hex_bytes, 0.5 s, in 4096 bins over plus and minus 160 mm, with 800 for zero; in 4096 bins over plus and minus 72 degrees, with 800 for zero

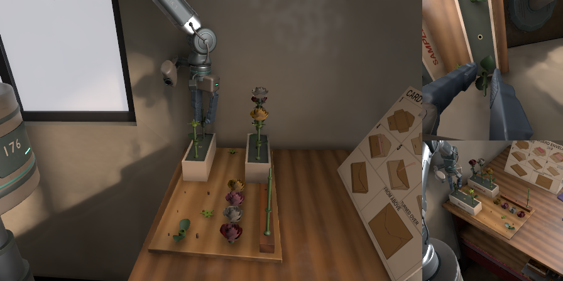R -51 342 931, -8 100 4, -84 -8 54, 30. Base. Camera 1302, -2 41 91, 100 4 0

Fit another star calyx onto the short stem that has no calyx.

81584B4697FD8067C090F800800800
